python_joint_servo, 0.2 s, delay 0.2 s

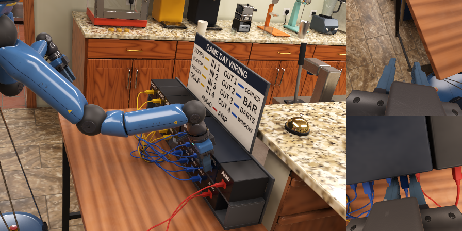R joints 20 43 66 7 -89 -19, 712 -414 950, 36 0 -93, 0 -100 0, 22. L joints 58 2 117 40 -110 -69, 380 443 913, 54 -29 -79, -47 -88 0, 34. Torso joints 667. Base. Camera 123 -1350 1662, 38 81 -44, 92 -36 14
right.servo_j([0.347, 0.750, 1.146, 0.127, -1.548, -0.325])
right.gripper.move(0.022)
left.servo_j([1.013, 0.028, 2.046, 0.705, -1.926, -1.199])
left.gripper.move(0.034)
torso.move(0.667)
base.move(0.000, 0.000, 0.000)

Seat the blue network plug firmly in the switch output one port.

right.servo_j([0.348, 0.744, 1.166, 0.128, -1.563, -0.325])
right.gripper.move(0.028)
left.servo_j([1.014, 0.028, 2.046, 0.705, -1.927, -1.200])
